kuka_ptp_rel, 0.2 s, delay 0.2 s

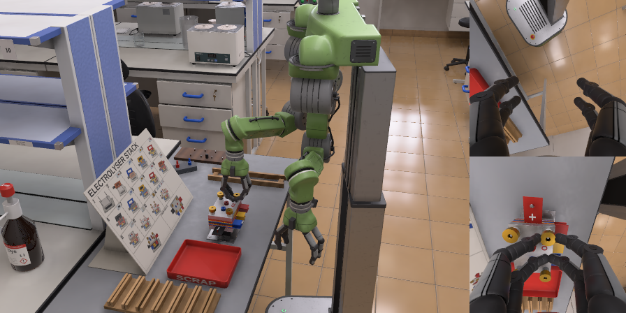R joints -45 -40 81 63 47 -127 -83, 321 55 124, 2 6 -100, -99 12 -1, 19, tips 19 -16 147, 18 18 146, -18 7 143, -18 -5 143. L joints 78 -65 54 119 54 -140 -58, 112 348 131, 0 0 -100, -83 56 0, 93, tips 18 54 147, 18 -54 147, -18 -55 146, -18 55 147. Torso joints 827. Base. Camera 180 1517 1076, 8 -88 -48, -100 -8 -4

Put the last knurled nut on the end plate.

R: PTP_REL {A1 -0.13, A2 -0.30, A3 0.04, A4 0.81, A5 -1.55, A6 -0.71, A7 24.18}
R: GRIP(3.5)
R: SET_index({index_x 0.0, index_y 0.2, index_z -0.1})
L: PTP_REL {A1 0.00, A2 -0.29, A3 0.53, A4 0.00, A5 0.34, A6 -0.47, A7 0.35}
L: GRIP(92.9)
SET_torso({t1 -2.0})
